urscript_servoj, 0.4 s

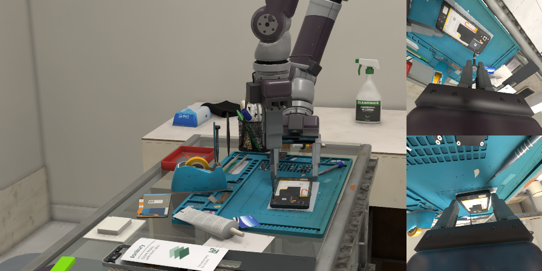R joints -20 43 57 60 75 37 -147, 401 75 29, -9 60 -80, -99 -14 0, 74. L joints 2 29 27 103 0 21 28, 417 204 134, 0 0 -100, -50 86 0, 14. Torso joints 925. Base. Camera 121 1414 486, 33 -91 -26, -94 -33 -3
servoj([-0.3485, 0.7536, 1.0029, 1.0416, 1.3175, 0.6535, -2.5737]) # right
rq_move(53) # right
servoj([0.0419, 0.5071, 0.4667, 1.8031, -0.0039, 0.3666, 0.4904]) # left
rq_move(218) # left
set_torso([0.925])
set_base([0.000, 0.000, 0.0000])

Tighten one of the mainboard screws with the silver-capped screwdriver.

servoj([-0.3500, 0.7569, 1.0027, 1.0393, 1.3180, 0.6502, -2.5744]) # right
rq_move(71) # right
servoj([0.0410, 0.5037, 0.4762, 1.8039, 0.0012, 0.3573, -0.4461]) # left
rq_move(255) # left
